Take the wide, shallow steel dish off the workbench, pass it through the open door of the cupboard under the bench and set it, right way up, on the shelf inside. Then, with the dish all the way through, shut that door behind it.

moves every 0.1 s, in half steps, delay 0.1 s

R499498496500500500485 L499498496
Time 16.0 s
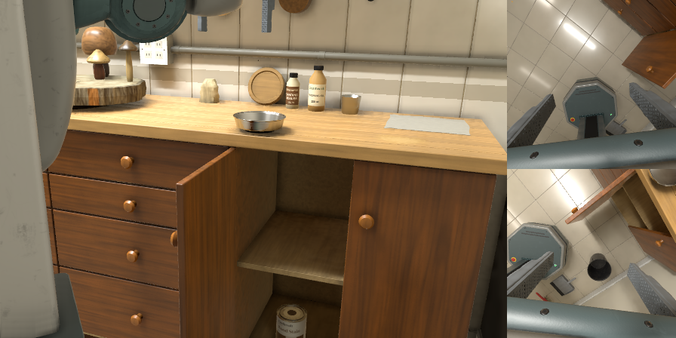C517 R493500493500600500589500546128e560452444 L381501484500600500589500546128e313443435

R500510514506498501500
R502530542514496502471
R505552572525492504500
R504568596533490505485e515578518
R503576613539488506500e515568508
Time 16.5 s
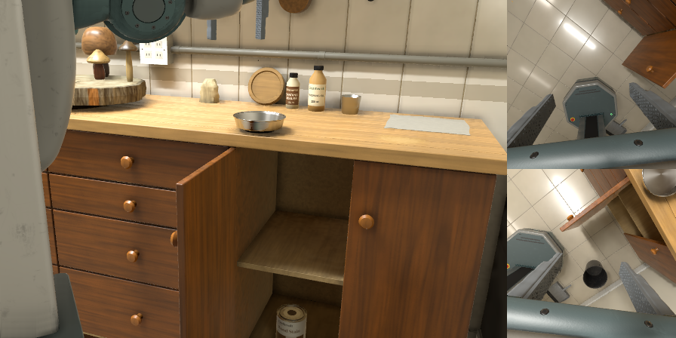C517 R493505500498600507588498548085e561456446 L381501484500600500589500546128e313443435

R501578619541486506485e510544501
R500576623543484506500e509522493
R498574624545482505485e505518495
R500574625545482505500e504514497
R501572627545482505491
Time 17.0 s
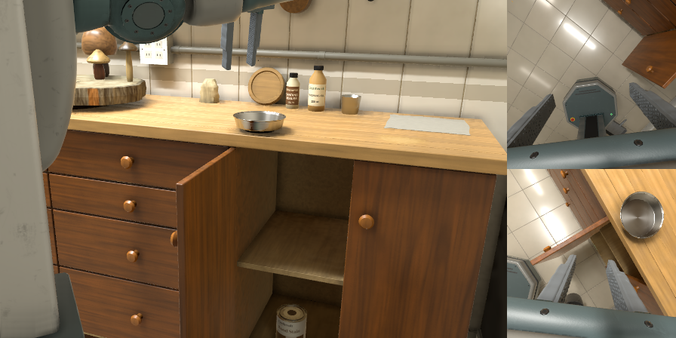C517 R493521523492594533583488555053e563465446 L381501484500600500589500546128e313443434

R502572625545482505500
R502570623543482504500
R503568617541482504500
R504564609539482502500
R504558596535484503500
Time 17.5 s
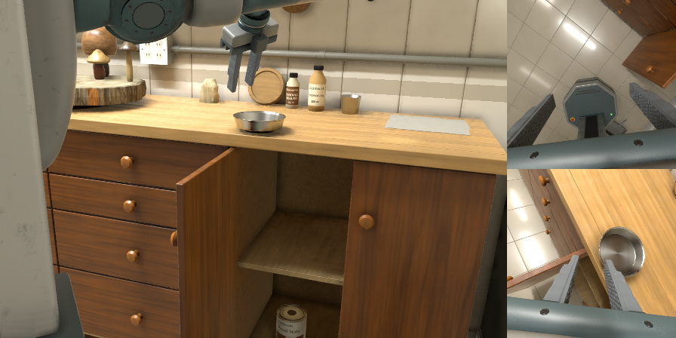C517 R494535548484582555577475559044e563470448 L381501484500600500589500546128e313443435

R504550582531486502500
R505536560524490500500
R503520534
hold
hold
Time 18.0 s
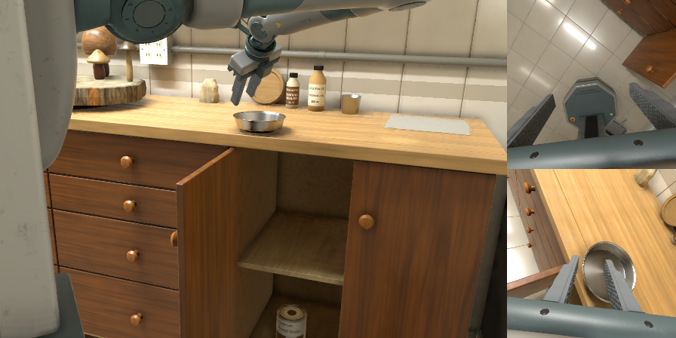C517 R494544561478572566572466560044e562475452 L381502484500600500589500546128e313443434

hold
R500498498
hold
hold
hold
R497494496
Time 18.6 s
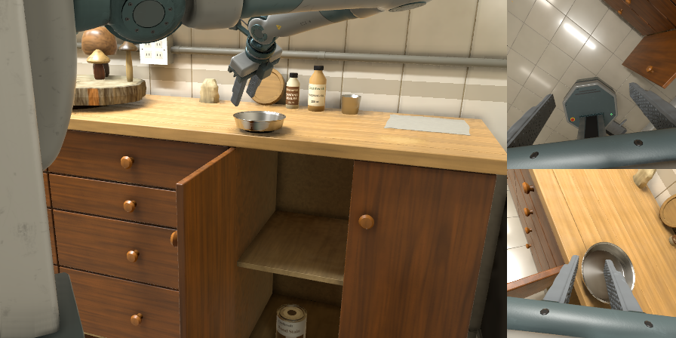C517 R495544562478571567572465560044e562476452 L381501484500600500589500546128e313443434

hold
hold
R499496496
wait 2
R495520505
R488544514
R485566522
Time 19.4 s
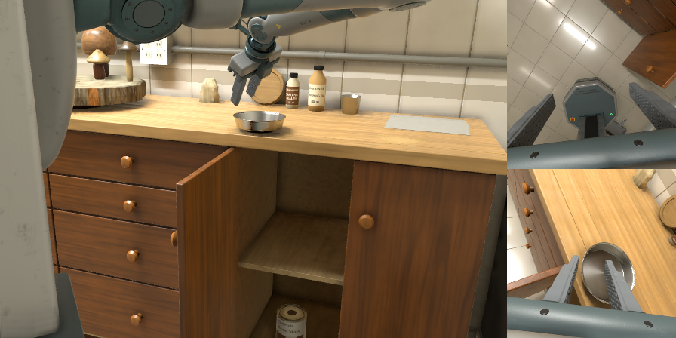C517 R494544562478571567572465560044e561476452 L381501484500600500589500546128e313443435

R488574526
R492572525
R497564523
R499552518500500500500
R500540514
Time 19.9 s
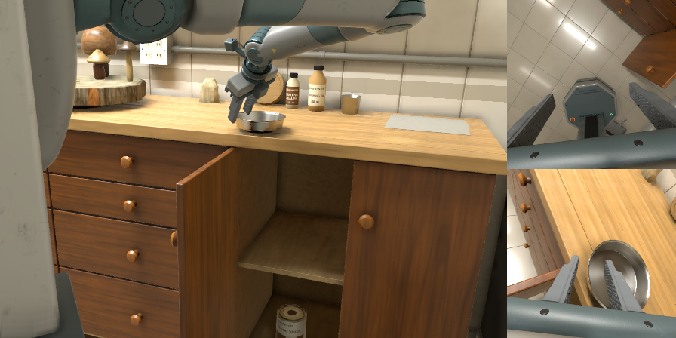C517 R492558567478571567572466560044e559485458 L381502484500600500589500546128e313443435

R501524508
hold
hold
R500498498500502500460
R499496496500502500460
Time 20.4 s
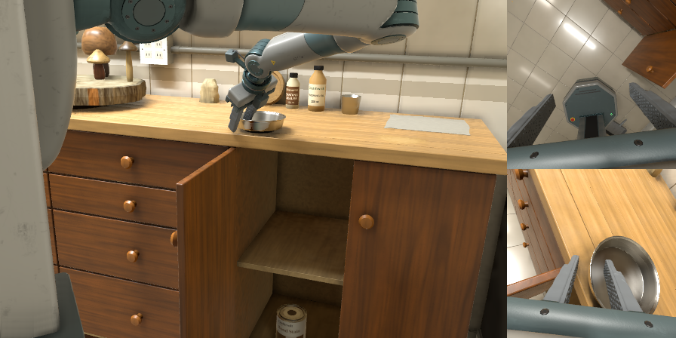C517 R493563569478571567572466560044e558489460 L381501484500600500589500546128e313443434

R500496498500500500473
R499498496500500500500
hold
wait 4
R501472492
R503446479500498500500
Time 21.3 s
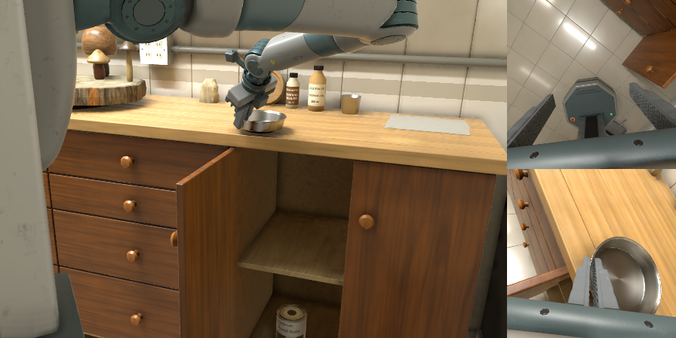C517 R493563569478571567572466560006e558489460 L381501484500600500589500546128e313443434

R513428450502494500500
R520428416502488500500
R531446382502486500500
R536466361502484500500e525376409
R541486350500482500500e522388402
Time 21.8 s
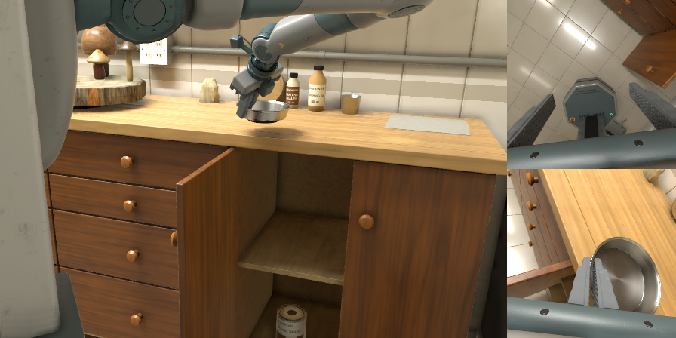C517 R495553559475571566570466563006e562475452 L381501484500600500589500546128e313443434

R542502348500482500500e519410398
R542516348500482500500
R542530348500482498500
R539550357500482498500
R540570371500482498500
